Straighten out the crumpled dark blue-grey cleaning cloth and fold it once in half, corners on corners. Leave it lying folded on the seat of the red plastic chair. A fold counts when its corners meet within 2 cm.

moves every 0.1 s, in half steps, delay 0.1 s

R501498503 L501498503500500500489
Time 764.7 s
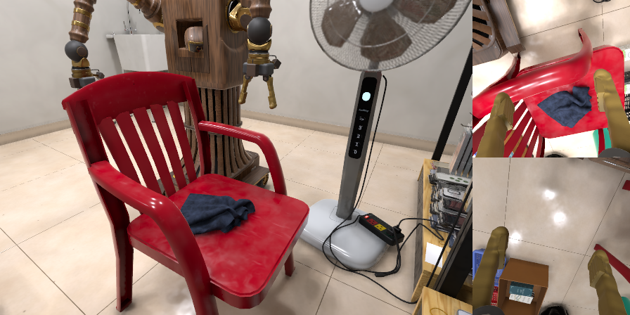C525 R355567504500600500583500444100e377445539 L516551461500600500583500445100e520421477

L484498485500524500500
L453498460500558500482
L425498438500590500500
L410498428500608500488
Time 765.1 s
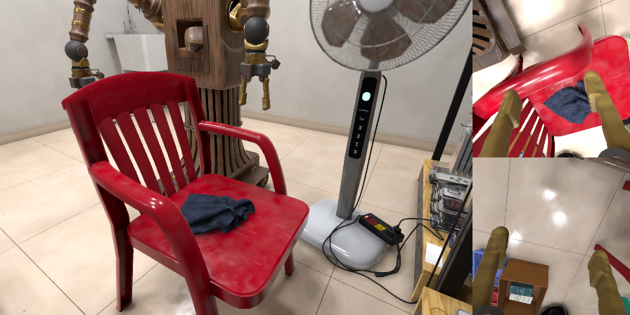C525 R355567504500600500583500444100e377445539 L512551458500600500573500431078e519421477

L404498421499616502500
L402498421499620502488
L403498419499620502500
L403496419497620501487
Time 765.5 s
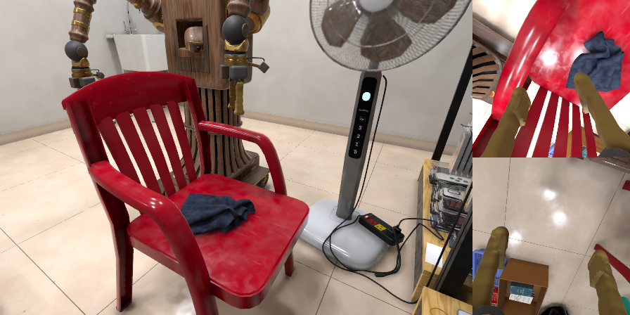C525 R355567504500600500583500444100e377445539 L497551446500600501518501402056e515425473

L403496419497620501500
L402496421497618501488
L402496421499618502500
L402496421499618502500
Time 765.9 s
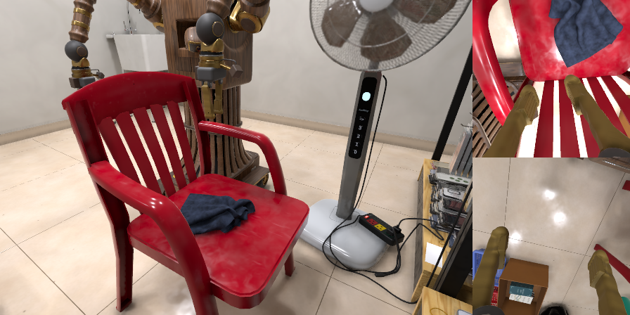C525 R355567504500600500583500444100e377445539 L481551433501600501455501411034e515433467

L422498435499596502500
L452498459499562502500
hold
hold
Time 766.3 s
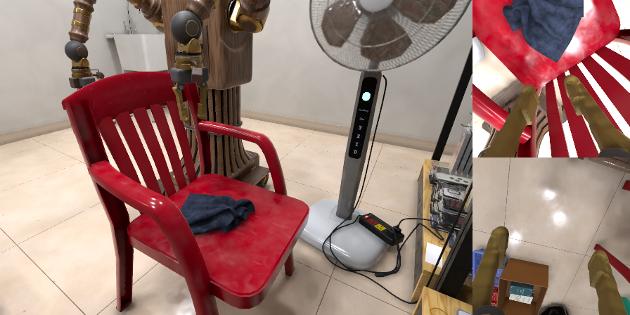C525 R355567504500600500583500444100e377445539 L470551423501600501418501443034e514443461

hold
hold
hold
R503502503 L503502503
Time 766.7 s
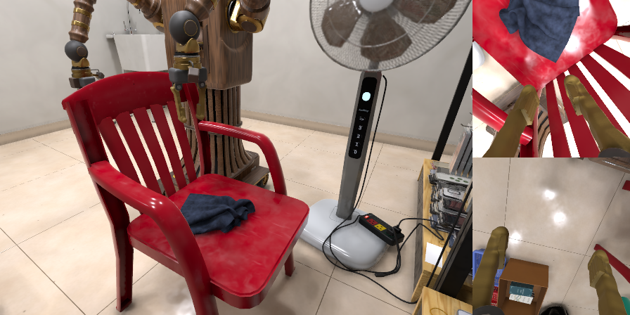C525 R355567504500600500583500444100e377445539 L469551422500600501417500445034e514444460

R503514503e495538491 L503512503e484536492
R501530503e495554491 L503530503e484552492
R501548503e493572491 L501548503e482570491
R501560503e492584488 L501560503e483582489
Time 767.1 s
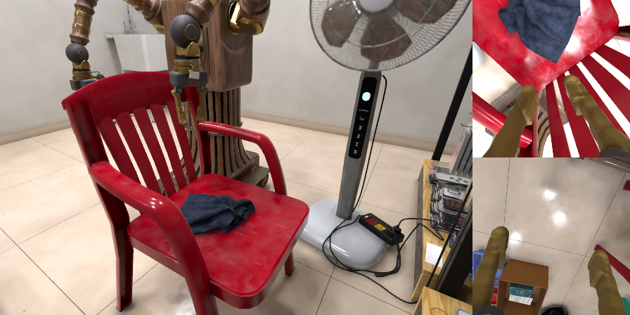C525 R355570505500600500583500444100e377447539 L469554423500600501417500445034e514445460

R501566503e492588488 L501566503e482586486
R502562501e494584489 L501562503e485582490
R502558501e493582491 L501558503e485580490
R502554501e495578491 L501554503e487578490
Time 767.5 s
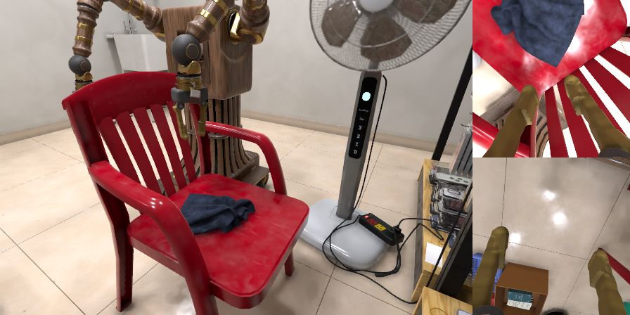C525 R355580504500600500583500444100e377457538 L469564422500600501417500445034e513455460

R501554503e494578493 L501554503e487578490
R501554503e494578493 L501554503e488578491
R501554503e494578493 L503554503e488578491
R501554503e495578491 L503554503e488578491
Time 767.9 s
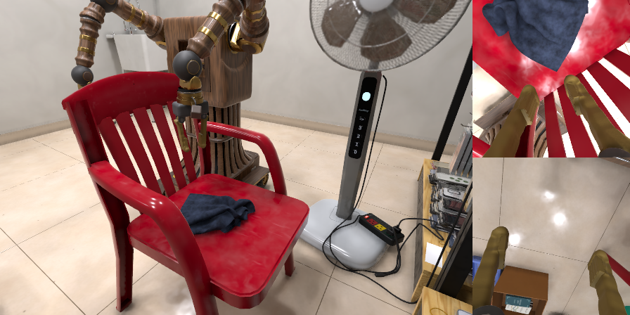C525 R355589504500600500583500444100e377466538 L469573423500600501417500445034e513464460

R501550503e496574494 L504550501e488574493
R501540503e497566497 L502540501e491568494
hold
hold
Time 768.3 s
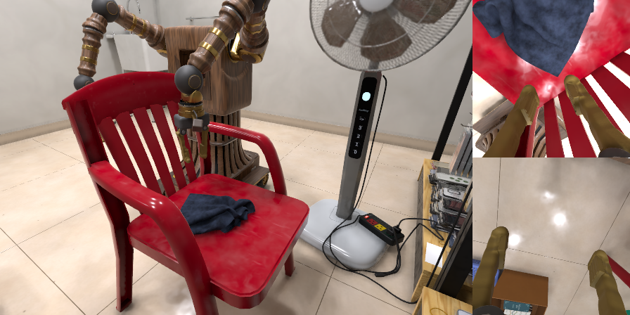C525 R355597505500600500583500444100e377474538 L469581422500600501417500445034e513472460

R502502501
hold
hold
hold
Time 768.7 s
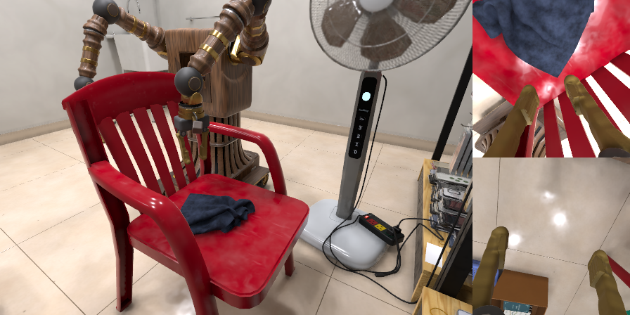C525 R355597504500600500583500444100e377476539 L469581422500600501417500445034e514474460

hold
hold
hold
hold
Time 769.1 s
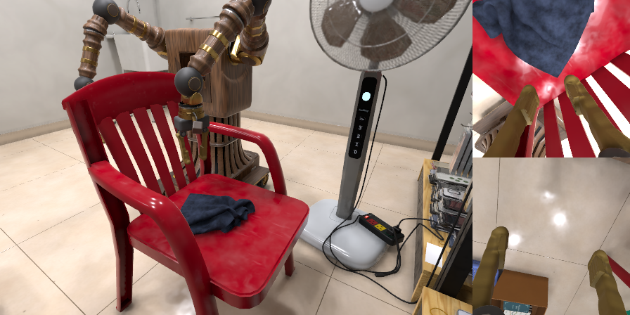C525 R355597504500600500583500444100e377476539 L469581422500600501417500445034e514474460

hold
hold
hold
L492538514500500500497
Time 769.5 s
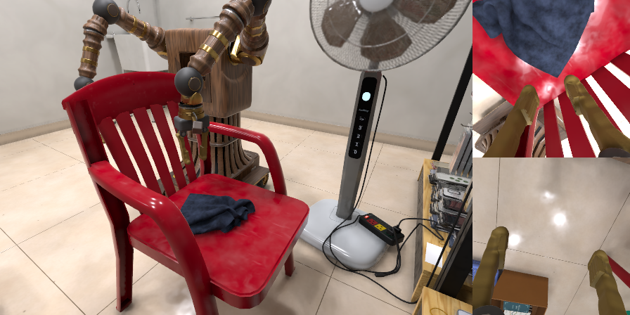C525 R355597504500600500583500444100e377476539 L469581422500600501417500445034e514474460

L484576524500498500496
L479604532
L479608532
L482600529497498501500
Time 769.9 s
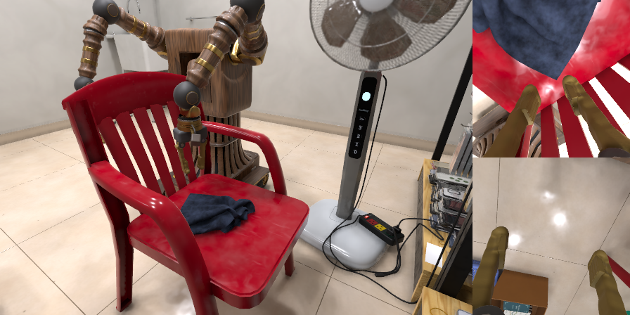C525 R355597504500600500583500444100e377476539 L466593425500600501417501444030e509479459

L487590523
L492582514
L496576509
L500570506
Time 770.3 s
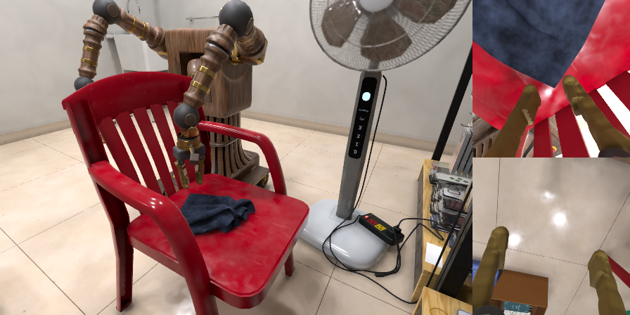C525 R355597504500600500583500444100e377476539 L464607428500600500417500444030e501488457

L500562504500500500489
L501542503
L502524501500500500483
L503508499
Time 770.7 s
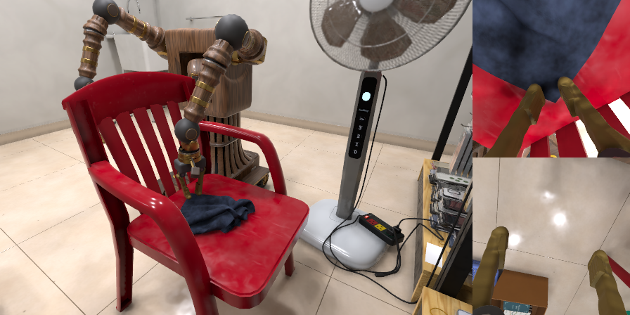C525 R355597504500600500583500444100e377476539 L464617429500600501418500443016e498496455

L504504500500500500494
L506504502500500500494
L503502503
L502500505
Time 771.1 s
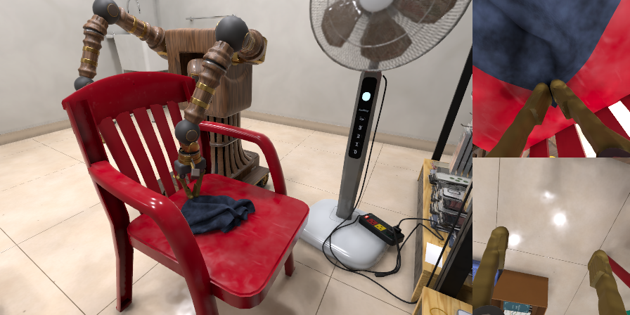C525 R355597504500600500583500444100e377476539 L464617428500600500417500444002e498497455

L502500507
hold
hold
hold
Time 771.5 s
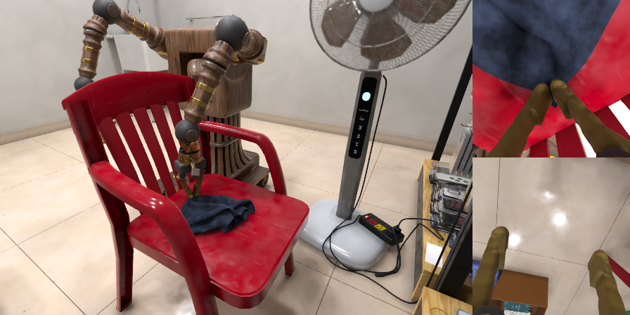C525 R355597504500600500583500444100e377476539 L464617428500600500417500443002e498497455

hold
hold
hold
L508458501500496500500
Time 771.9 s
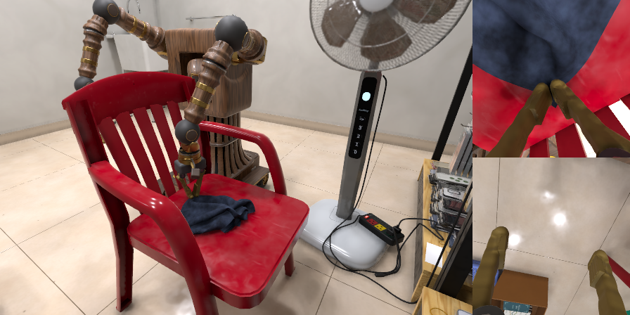C525 R355597504500600500583500444100e377476539 L464617429500600500418500443002e498497455

L515416495497492501500
R501498503 L519378490497488501500
L521364489497488501495
L524364488497486501500
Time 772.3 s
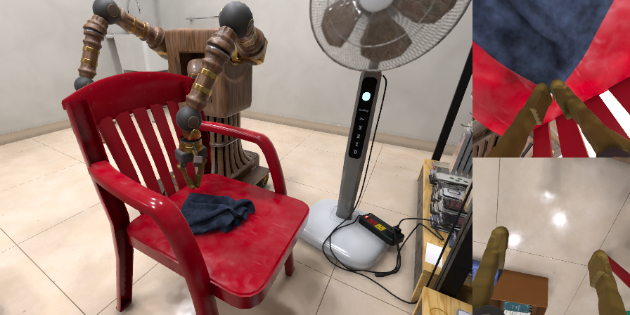C525 R355597504500600500583500444100e377476539 L466605427499600499420499440002e501489456

L529364486497486501500
L539366483496480500500
L546368482495472502500e562440529
L551370479494468504500e563444531
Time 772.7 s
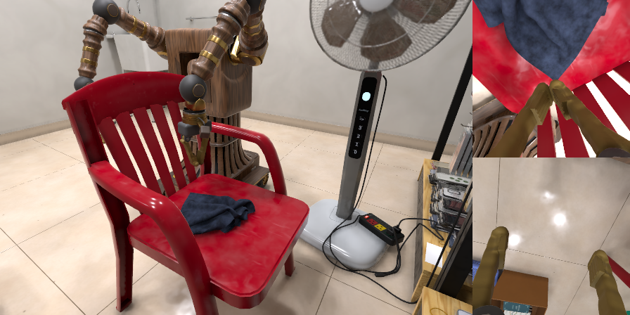C525 R355598504500600500583500444100e377476539 L471584425498600497426497433000e510473461

L558374478494464504500e562450533
L562374475492464503500
L563376476492464503500
L566376474492464503500
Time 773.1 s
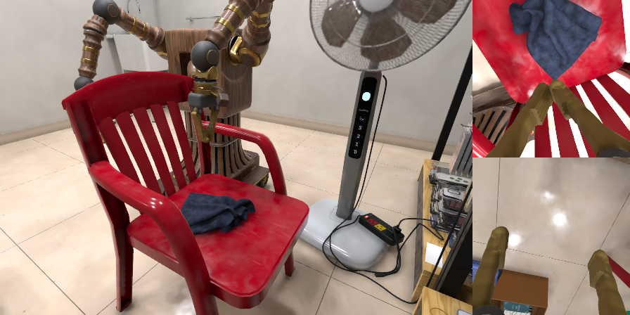C525 R355598504500600500583500444100e377476539 L479564421497600493440492420000e522462469

L568378475492462503500
L573382477493462502500
L581388480493462502500
L590398484495464502500
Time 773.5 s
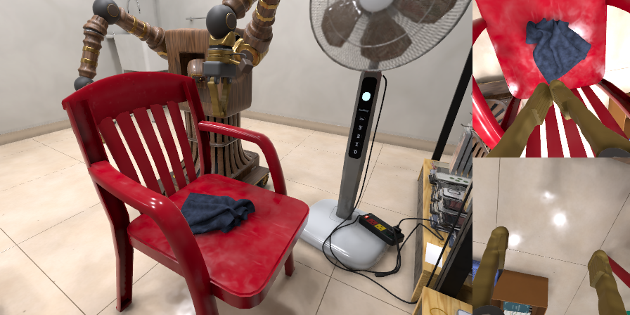C525 R355598504500600500583500444100e377476539 L490545417497599488457488410000e532453478

L599406488494464504500
L609416491492466503500
L616422494492464503500
L622428496493464502500e513480537
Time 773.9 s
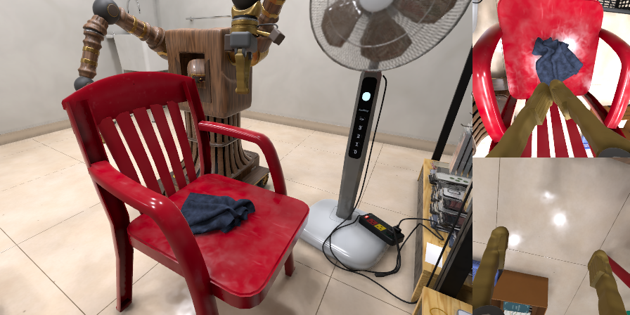C525 R355598504500600500583500444100e377476539 L505531414497599484476483404000e542449487

L626430498495464502500e463462539
L626430498493464502500e428454536
L626426496490464503500e419460526
L625416493488464504500e435472517
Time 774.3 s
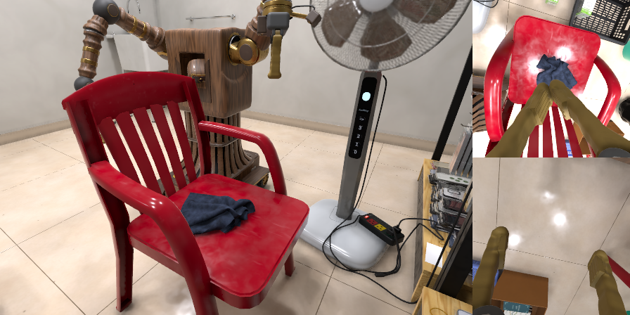C525 R355598504500600500583500444100e377476539 L524522414499598482495482402000e542443496

L618416495488468504500e455484506
L587436498490476503500e470494495
hold
L523478502
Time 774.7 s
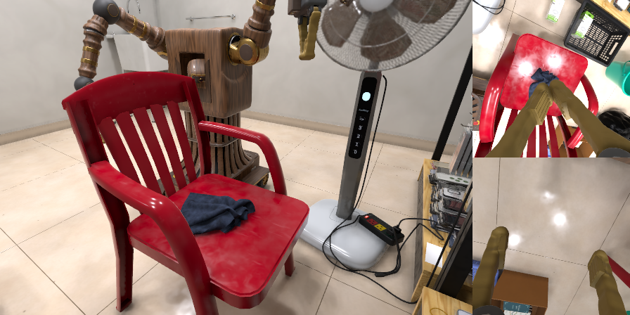C525 R355597504500600500583500444100e377476539 L541511413501597477511477403000e536439501

hold
L504490501
hold
L495498502499502502510
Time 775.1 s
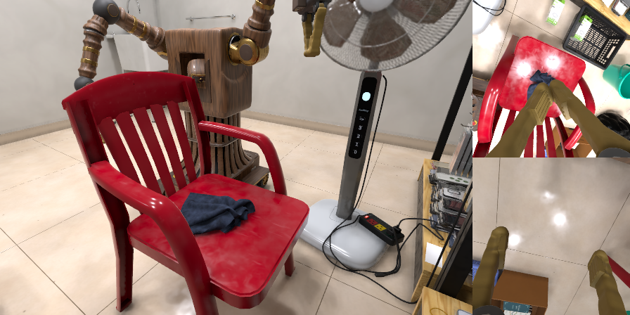C525 R355598504500600500583500444100e377476539 L543510413501597477513477404000e535438501

L472524506500512500507e462506470
L444556512503524499509e436506460
L421586516506534496500e427510450
L409602518509538495504
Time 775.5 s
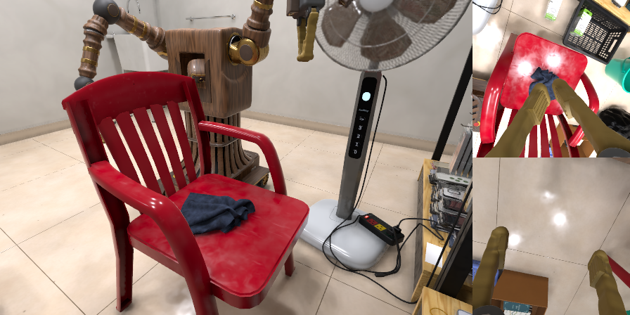C525 R355597505500600500583500444100e377476539 L538514413500597477506477403008e533438501

L407604519509540495500
L407604519509540495503
L407604519509540495500
L407602519510540497503
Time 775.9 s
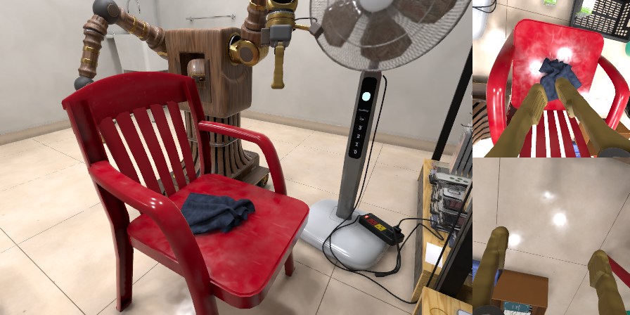C525 R355598504500600500583500444100e377476539 L523531415498598482484482403013e525439496

L406602521510540497500
L404602520508540497500
L407602519508540497500
L405602518508540497505
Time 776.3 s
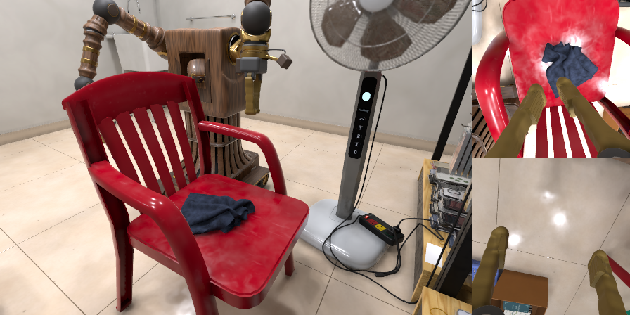C525 R355597504500600500583500444100e377476539 L508547418498599487463487408016e520444488

L407602519508540497500
L407602519508540497503
L407600519508540497500
L405602518508540497503e421586434
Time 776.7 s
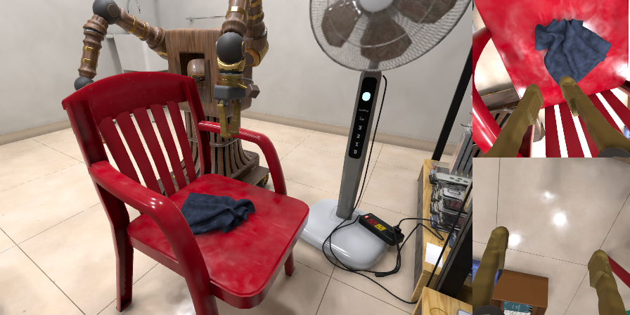C525 R355598504500600500583500444100e377476539 L493564420498600492443493418024e512451478

L405602518507540498500e418592440
L404602520508540497503
L407602519508540497500
L411596519508538497500
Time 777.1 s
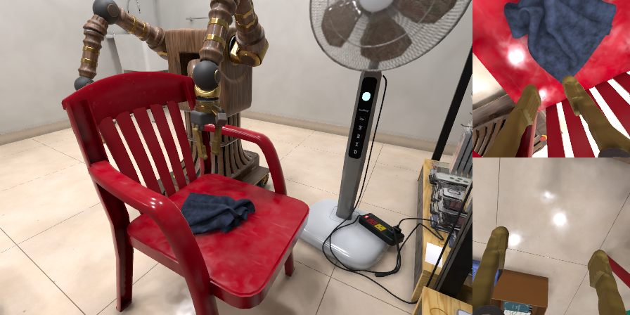C525 R355598504500600500583500444100e377476539 L478580423499600497427497432030e501462470

L436570516504528500500
L461538511
L485514505
hold
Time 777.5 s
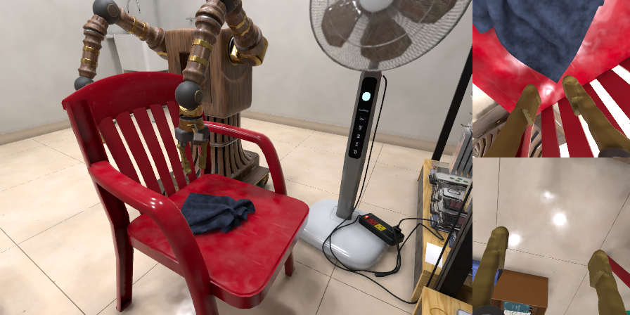C525 R355597504500600500583500444100e377476539 L468591425500600500418500443030e492473466

L499500502500500500500
L501498503
hold
L500504504
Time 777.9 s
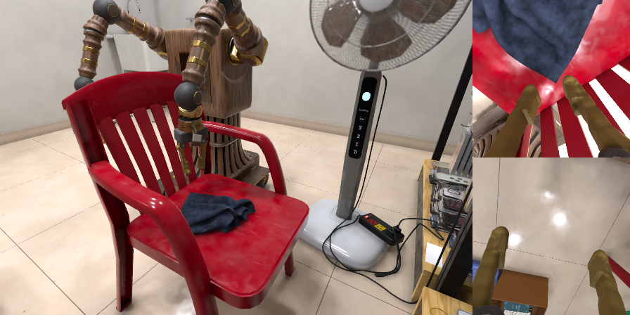C525 R355598504500600500583500444100e377476539 L467591425500600500418500443030e492474466

L493534517500502500500
L485568528500502500503
L482588534500504500503
L484590530
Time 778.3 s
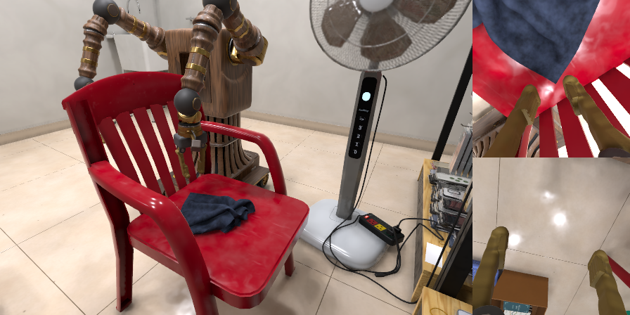C525 R355598504500600500583500444100e377476539 L466597427500600500417500444033e490476465

L489584522
L495578513
L497574507
L500566504499500502488
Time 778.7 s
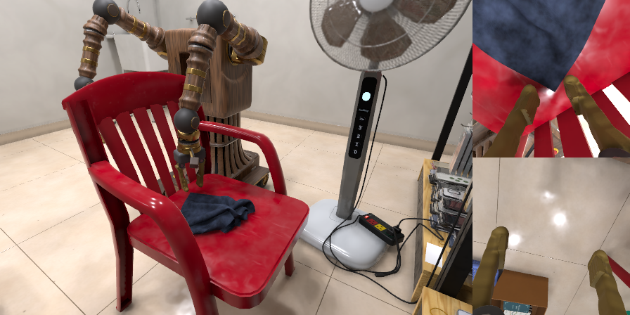C525 R355598504500600500583500444100e377476539 L464611430500600500417501445033e485486462

L501546503
L503526499500500500489
L504514500500500500500
L506512500500500500494
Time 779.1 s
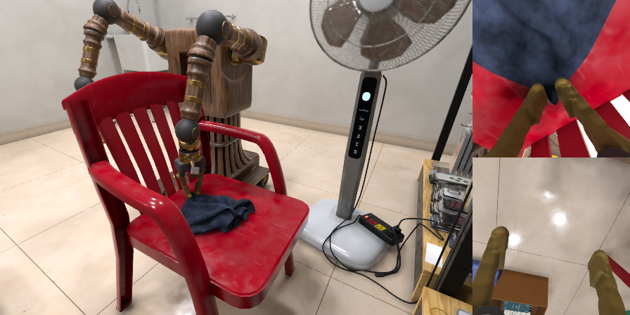C525 R355597505500600500583500444100e377476539 L464617430500600500417500445012e484493461

L506512502500500500494
hold
L503508508501500498495
hold
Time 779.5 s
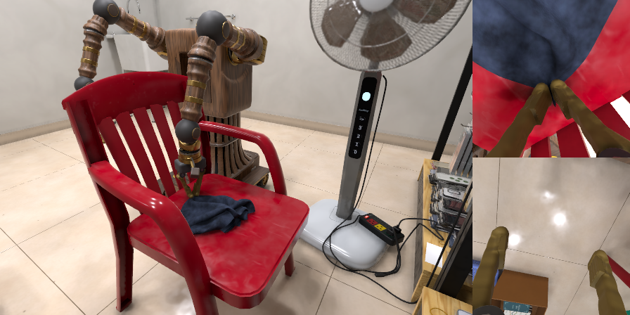C525 R355597505500600500583500444100e377476539 L464617430500600500417499445002e485494461

L502508507
hold
hold
L502508507502500501500
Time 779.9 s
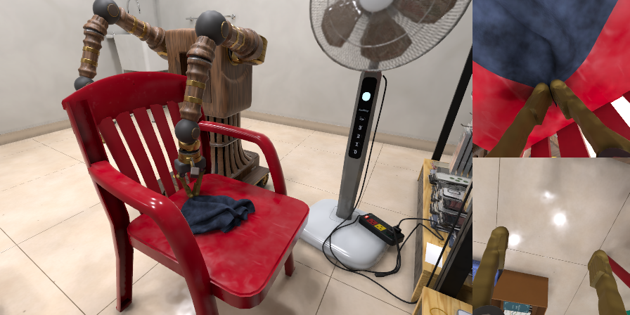C525 R355597505500600500583500444100e377476539 L464617430500600499417500445001e484493461

hold
hold
hold
hold
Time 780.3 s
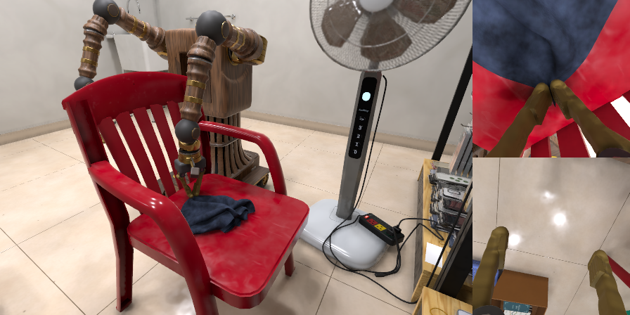C525 R355597505500600500583500444100e377476539 L464617430500600500417500445001e484493461

hold
hold
L504496506
L505482504
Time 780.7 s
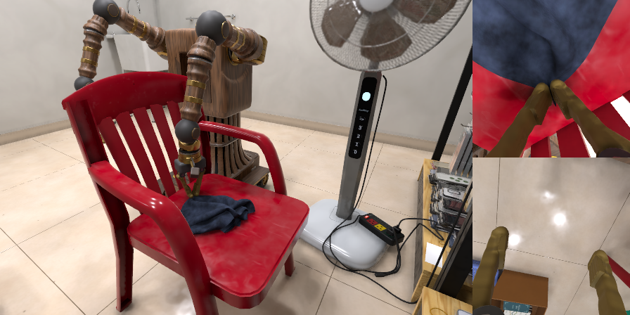C525 R355597505500600500583500444100e377476539 L464617430500600500417500445001e484493461

L508464501
L510448497
L514436493498494499500
L518430488496488500500
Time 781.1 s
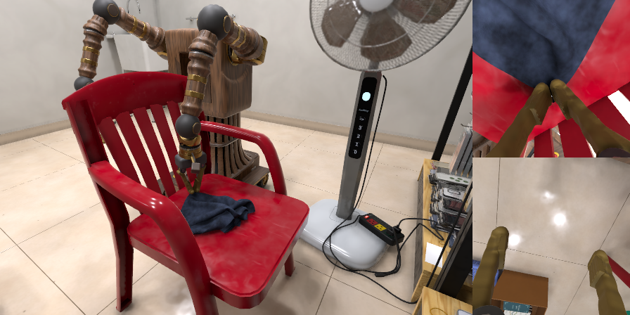C525 R355597504500600500583500444100e377476539 L465612430500600500417500445001e485490461

L524418484496482500500
L530408479496480500500e513448516
L530402478494478500500e516444519
L531400476494476500500e515446521
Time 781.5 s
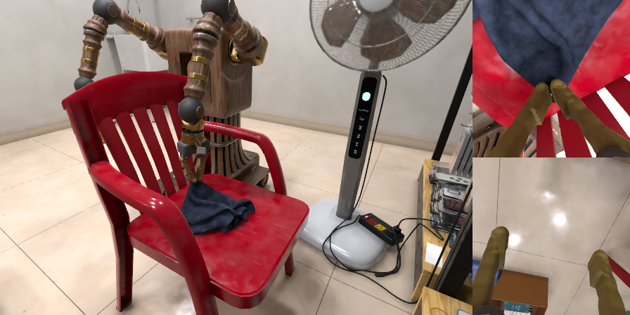C525 R355597504500600500583500444100e377476539 L468600427500600498422498438001e489480464

L533398476494476500500e517448522
L532402478494478500500
L523428485496484500500
hold
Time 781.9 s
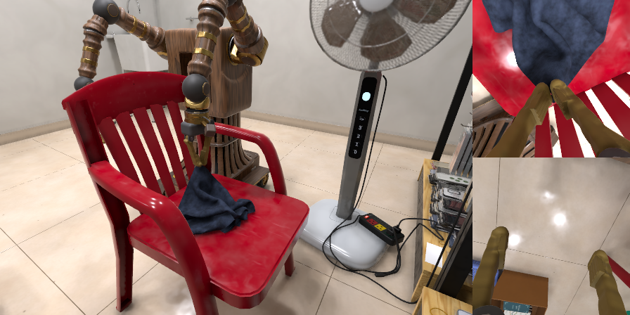C525 R355597504500600500583500444100e377476539 L473584423500600494430496428001e493468469

hold
L504494500
hold
hold
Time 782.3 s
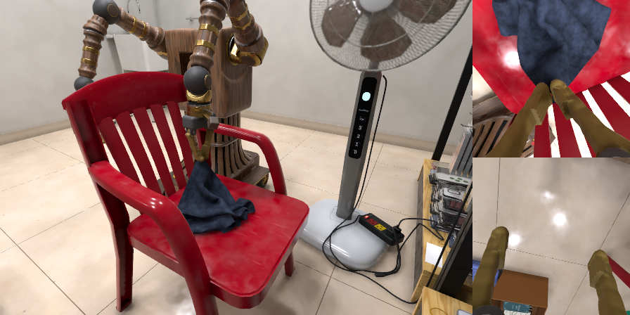C525 R355598504500600500583500444100e377476539 L474581422500600493432495427001e494465470

hold
hold
L501498503
L501496503
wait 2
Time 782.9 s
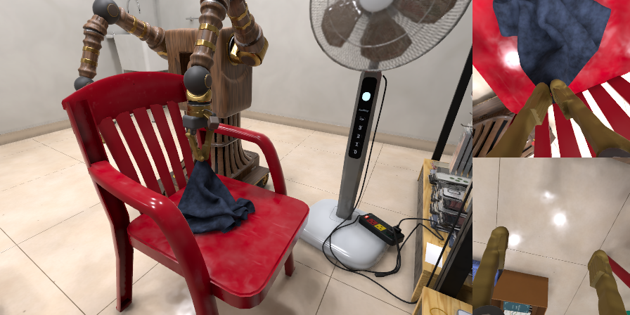C525 R355598504500600500583500444100e377476539 L474581422500600493432495427001e494465470

hold
hold
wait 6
L504492501499498502500
L517462494499490504500
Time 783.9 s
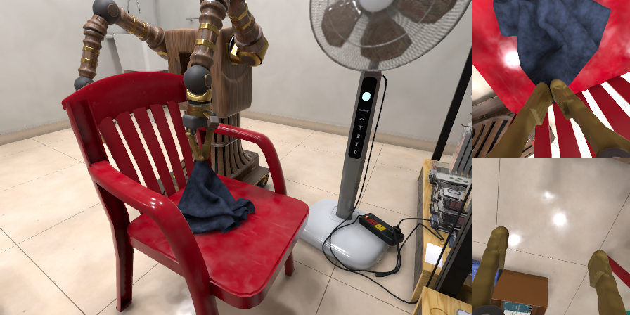C525 R355598504500600500583500444100e377476539 L474581422500600493432495427001e494464470

L532428485498480506500
L544398476497472507500
L547386473496470509500
L550382472496468509500
